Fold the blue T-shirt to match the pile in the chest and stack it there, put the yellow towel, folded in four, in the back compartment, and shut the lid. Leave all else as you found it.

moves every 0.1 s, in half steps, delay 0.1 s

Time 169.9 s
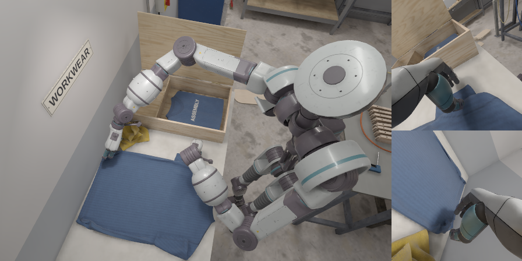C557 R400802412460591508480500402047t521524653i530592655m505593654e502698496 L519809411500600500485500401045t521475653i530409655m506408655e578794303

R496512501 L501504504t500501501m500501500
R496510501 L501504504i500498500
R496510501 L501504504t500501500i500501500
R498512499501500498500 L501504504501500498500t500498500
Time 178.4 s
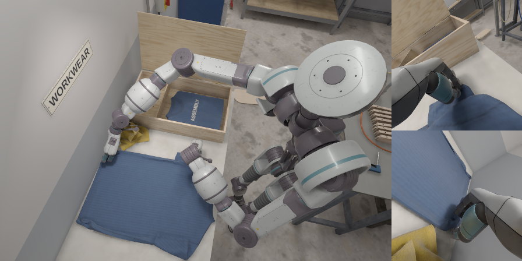C557 R396815413463593508480500402041t522528653i530589654m505591654e500711490 L519817415500600500485500401000t521447651i532432654m506435652e579795306

Rt502524493i499484496m501491497
Rt501519494i499486497m501491498
Rt501515495i500489497m500492498
Rt500505500i500495500m500495500
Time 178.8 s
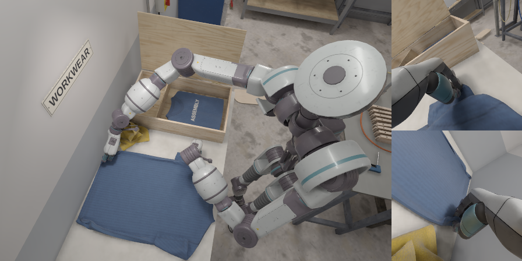C557 R396815413463593508480500402005t523552647i529573651m506581652e500711490 L519817415500600500485500401000t521447651i532432654m507435652e579795306

Rt501507499i500493499m500495500
Rt500504500i500494499
Rt500507499i500492498m500496500
Rt500502500i500494499m500498501
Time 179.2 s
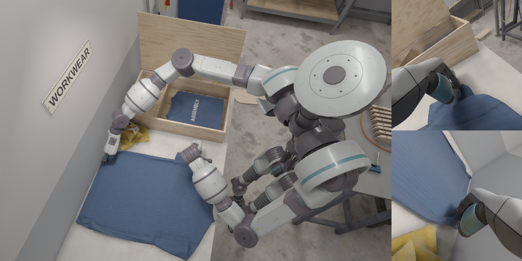C557 R396815413463593508480500402001t523553648i530573652m506575652e500711490 L519817415500600500485500401000t521447651i532432654m507435652e579795306

Rt500506498i500492498m500497500
Rt500505499m500498500
Rt501514495i499486496m500495499
Ri499486495
Rt503520491i499482493m500493498
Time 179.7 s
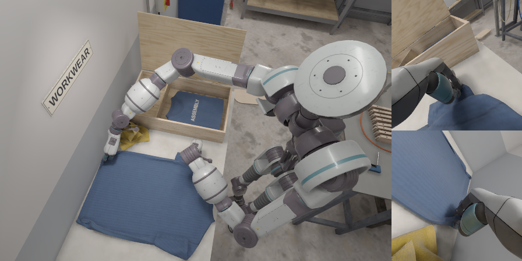C557 R396815413463593508480500402000t522552650i529571653m506571652e500711490 L519817415500600500485500401000t521447651i532432654m507435652e579795306

Rt503522490i500481492m500493497
Rt503523490i500480492
hold
Rt503523490m501494498
Rt503523489i500478491
Rt503524489m501493497
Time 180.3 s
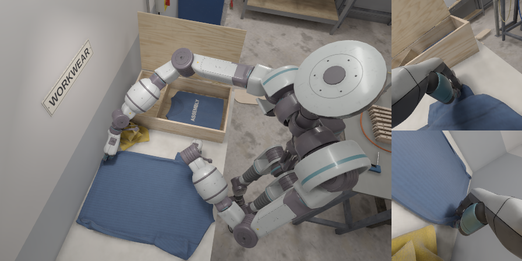C557 R396815413463593508480500402000t523553650i530572654m506568652e500711490 L519817415500600500485500401000t521447651i532432654m507435652e579795306

hold
hold
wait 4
R501498503 L499496504500498500500
R501494503 L499486508
